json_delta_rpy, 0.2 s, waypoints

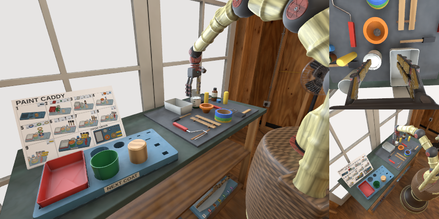R 779 46 981, 2 1 -100, -36 93 0, 84. Base. Camera -153 516 1278, 89 -24 -38, -27 -96 -4

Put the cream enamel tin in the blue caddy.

{"arm": {"position": {"x": 25.6, "y": -29.0, "z": -7.1}, "rotation": {"roll": -0.3, "pitch": 0.1, "yaw": 0.1}}}
